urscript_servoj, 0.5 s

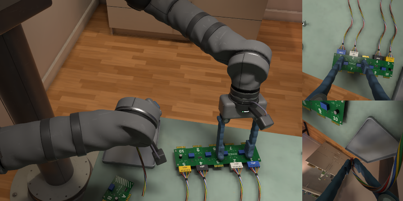R joints 69 22 -76 73 -96 93 -146, 523 28 82, -36 58 -74, -39 -81 -44, 8. L joints 76 0 -61 17 -138 87 -63, 763 96 37, 16 -21 -97, -78 -62 1, 57. Camera 831 -384 692, -38 57 -73, 83 56 0
servoj([1.2102, 0.3763, -1.3349, 1.2715, -1.6828, 1.6292, -2.5540]) # right
rq_move(238) # right
servoj([1.3288, -0.0082, -1.0656, 0.3042, -2.4003, 1.5154, -1.0966]) # left
rq_move(137) # left

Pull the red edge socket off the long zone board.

servoj([1.2070, 0.3758, -1.3364, 1.2710, -1.6854, 1.6238, -2.5526]) # right
rq_move(255) # right
servoj([1.3106, -0.0021, -1.0652, 0.3125, -2.3966, 1.4970, -1.0897]) # left
rq_move(115) # left
